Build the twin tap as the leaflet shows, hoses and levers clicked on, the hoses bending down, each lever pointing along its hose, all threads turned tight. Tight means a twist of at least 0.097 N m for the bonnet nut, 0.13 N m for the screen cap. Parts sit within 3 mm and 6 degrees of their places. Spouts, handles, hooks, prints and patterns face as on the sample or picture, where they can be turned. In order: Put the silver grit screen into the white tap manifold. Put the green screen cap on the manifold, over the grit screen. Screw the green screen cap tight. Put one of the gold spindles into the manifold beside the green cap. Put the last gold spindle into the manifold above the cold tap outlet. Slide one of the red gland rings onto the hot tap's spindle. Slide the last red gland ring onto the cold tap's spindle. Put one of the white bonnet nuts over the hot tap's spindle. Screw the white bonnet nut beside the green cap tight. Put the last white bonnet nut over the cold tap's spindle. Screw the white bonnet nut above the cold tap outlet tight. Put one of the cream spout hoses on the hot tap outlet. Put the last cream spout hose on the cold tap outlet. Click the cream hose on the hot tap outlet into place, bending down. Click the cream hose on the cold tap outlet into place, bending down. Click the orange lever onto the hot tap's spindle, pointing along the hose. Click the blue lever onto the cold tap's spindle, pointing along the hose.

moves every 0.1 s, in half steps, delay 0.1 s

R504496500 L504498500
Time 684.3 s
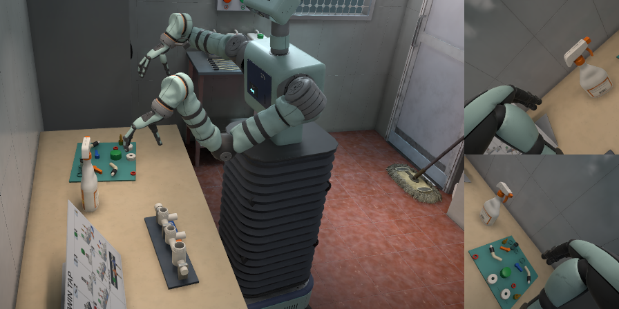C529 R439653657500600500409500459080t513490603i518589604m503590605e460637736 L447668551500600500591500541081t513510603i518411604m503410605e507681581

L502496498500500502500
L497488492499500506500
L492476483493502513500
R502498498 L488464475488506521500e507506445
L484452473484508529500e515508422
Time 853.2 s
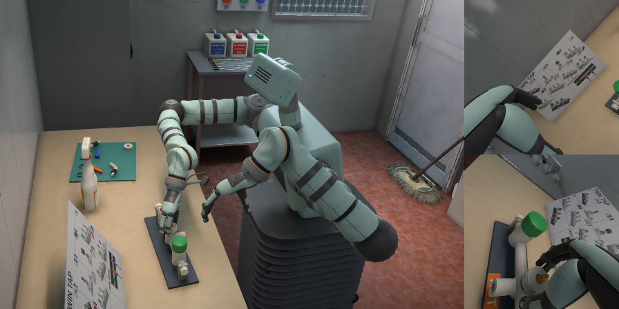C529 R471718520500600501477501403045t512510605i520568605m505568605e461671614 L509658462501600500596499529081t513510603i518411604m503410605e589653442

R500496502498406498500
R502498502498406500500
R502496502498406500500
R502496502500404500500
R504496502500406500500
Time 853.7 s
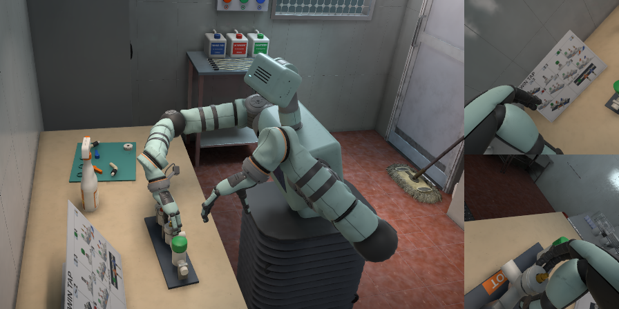C529 R471718520500600500561500421045t512510605i520568605m505568605e462679608 L509658462501600500596499529081t513510603i518411604m503410605e589653442

R504498502500408500500t500504500i500497500m500497500
R502496502500424502500t500506500i500495500m500495500
R502496502500444502500i500495500m500495500
R502496504500470502500t500505500i500495500m500495500
R502498504500490502500t500504500i500495500m500495500
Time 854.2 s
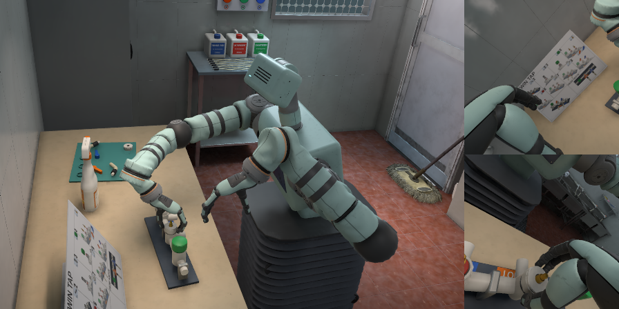C529 R471718519501600500599499485037t512515605i520564605m505564605e470677589 L509658462501600500596499529081t513510603i518411604m503410605e589653442

Rt500499500i500496500m500495500
Rt500501500i501500500m501500500
Rt501508499i500498500m500498499
Rt501515497i499495499m500495498
Rt502517496i499493499m500493498
Rt501516496i499493498m500493498
R502496504500512500500t501516496i499491498m500491497
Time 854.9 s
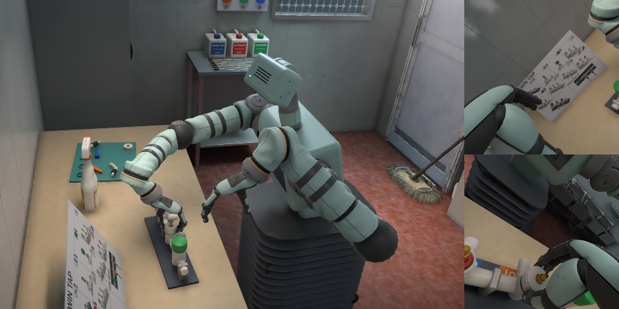C529 R471718520500600500599500490030t513518604i520561605m505561605e471677588 L509658462501600500596499529081t513510603i518411604m503410605e589652442

R502496504500532500500
R502496504500556500500
R500496504500578500500
R500496502500590500500
R500496504498594500500
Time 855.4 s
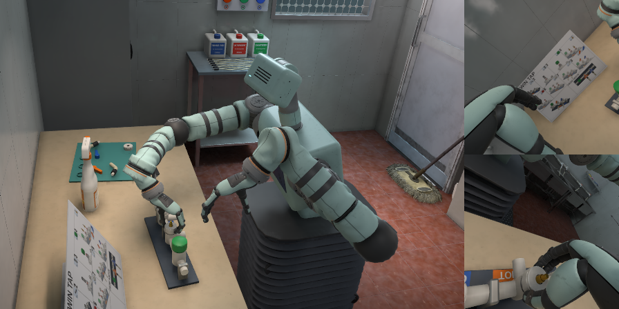C529 R471718520500600501587501451030t512518604i520560605m506561605e466679599 L509658462501600501596499529081t513510603i518411604m503410605e589653442

R500498504498596500500e480484568
R500498502498596500500
R502496504500594500500
R502496504500592500500
R502498502498592500500e500466496
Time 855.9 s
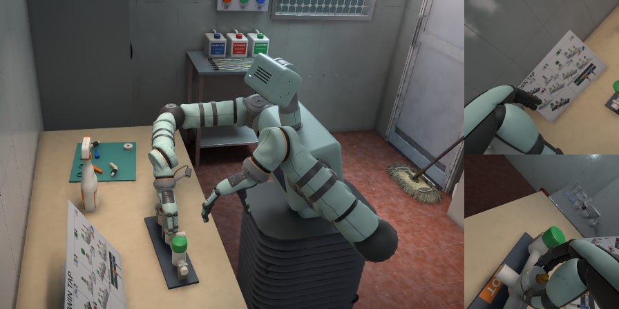C529 R471718520500600501516501401029t512518604i520560605m506561605e460673615 L509658462501600500596499529081t513510603i518411604m503410605e589653442

R502496504498594500500
R502496504500596500500
R502498502500596502500
R502496502500594502500
R502496502502594502500
